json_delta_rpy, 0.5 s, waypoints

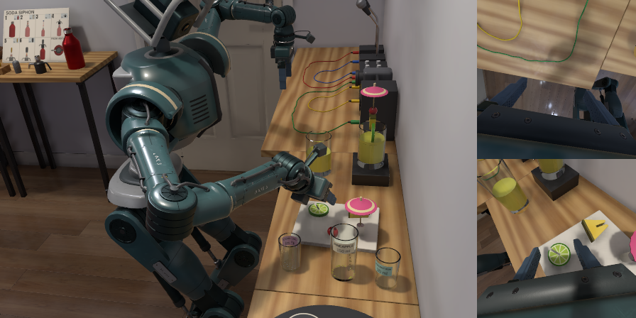R 438 -117 60, 27 62 -74, 91 -40 -1, 65. L 281 390 182, 0 0 -100, 0 -100 0, 110. Base. Camera 531 -1125 742, -24 84 -49, 97 23 -8

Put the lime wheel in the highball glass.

{"right": {"position": {"x": -0.5, "y": 0.4, "z": -30.8}, "rotation": {"roll": 0.0, "pitch": 0.0, "yaw": 0.1}}, "left": {"position": {"x": 0.0, "y": 0.1, "z": 0.0}}, "base": {"forward": -0.2, "left": -0.2, "turn_left": 0.0}}
